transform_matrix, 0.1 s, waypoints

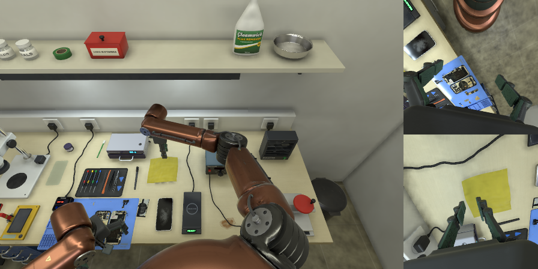R 665 -387 78, -1 1 -100, -73 69 1, 34. L 427 44 173, 0 0 -100, 0 100 0, 138. Camera 66 -55 990, 46 -46 -76, -71 -70 0
right matrix: -0.688 -0.726 -0.011 0.665 -0.726 0.688 0.007 -0.387 0.003 0.013 -1.000 0.078; gripper: 0.034
left matrix: -1.000 -0.001 0.000 0.427 -0.001 1.000 0.001 0.044 0.000 0.001 -1.000 0.173; gripper: 0.138

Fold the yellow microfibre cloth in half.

right matrix: -0.667 -0.745 -0.005 0.678 -0.745 0.667 -0.002 -0.387 0.005 0.003 -1.000 0.066
left matrix: -1.000 -0.001 0.000 0.427 -0.001 1.000 0.000 0.044 0.000 0.000 -1.000 0.173
